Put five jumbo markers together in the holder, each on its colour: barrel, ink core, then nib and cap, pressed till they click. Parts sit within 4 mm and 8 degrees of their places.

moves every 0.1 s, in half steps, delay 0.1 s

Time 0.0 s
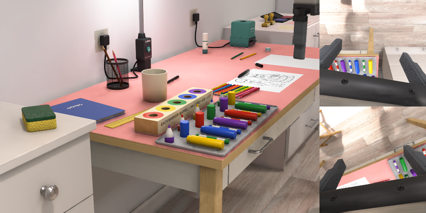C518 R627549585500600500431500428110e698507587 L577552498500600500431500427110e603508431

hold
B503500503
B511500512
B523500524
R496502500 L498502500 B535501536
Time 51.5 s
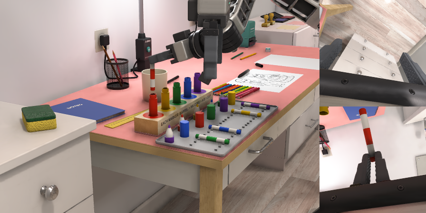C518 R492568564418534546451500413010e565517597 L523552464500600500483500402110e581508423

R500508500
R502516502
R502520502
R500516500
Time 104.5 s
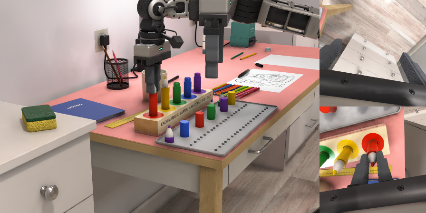C518 R493590564499600500450500413016e556538598 L523551464500600500482500402110e581508423

hold
hold
hold
R500526500500498496504
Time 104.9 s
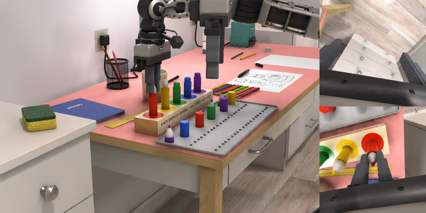C518 R492590564499600500450499413016e556538598 L524552464500600500483500402110e581508423

R500506500500498496513
R500500500
R500484500
R500470500
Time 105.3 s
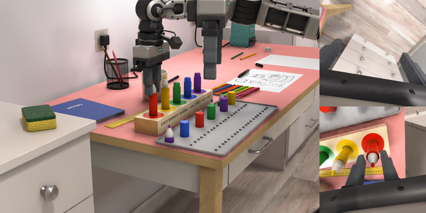C518 R492590564500600500451500413029e556538598 L523552464500600500483500402110e581508423

R500454496
R507436484
R514436467
R525474445
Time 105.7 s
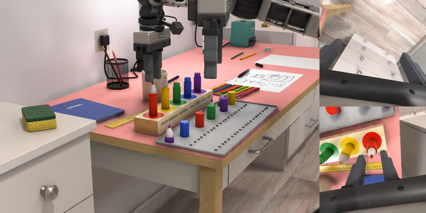C518 R493579562500600500451500413029e557534596 L523552464500600500483500402110e581508423

R532518428
R534548422e497504484
R530560428
R525572445
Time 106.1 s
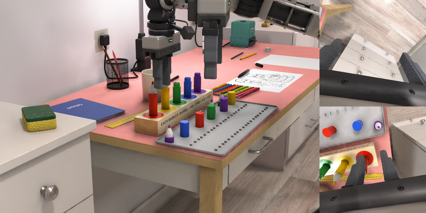C518 R499582549500600500451500413029e557532592 L523552464500600500483500402110e581508423

R518582461
R509576479500500500500
R504560492
R500534500
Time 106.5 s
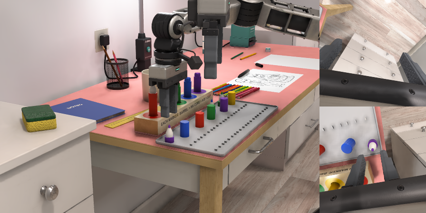C518 R503599540500600500451500413029e555538590 L523552464500600500483500402110e581508423

hold
hold
hold
R500524500
R500546502
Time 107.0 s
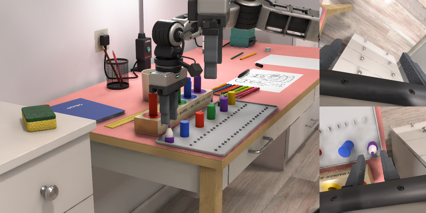C518 R503602540500600500451500413029e554541590 L523552464500600500483500402110e581508423

R500550502
R500536500
R500520500
hold
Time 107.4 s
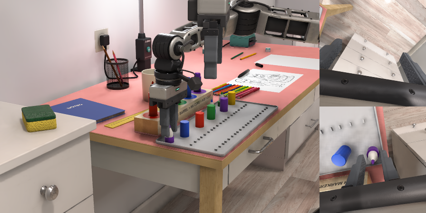C518 R503610540500600500451500413029e554545591 L523552464500600500483500402110e581508423

hold
R500500500500500500481
hold
hold
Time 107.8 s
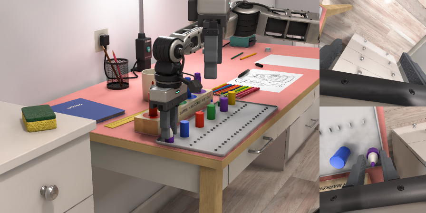C518 R503612540500600500451500413016e553546591 L523552464500600500483500402110e581508423

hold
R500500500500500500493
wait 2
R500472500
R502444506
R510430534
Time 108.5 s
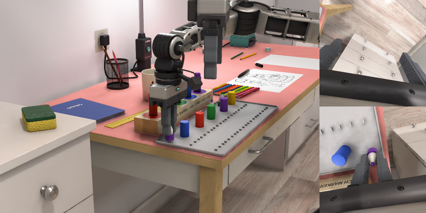C518 R503608540500600500451500413016e554545591 L523552464500600500483500402110e581508423

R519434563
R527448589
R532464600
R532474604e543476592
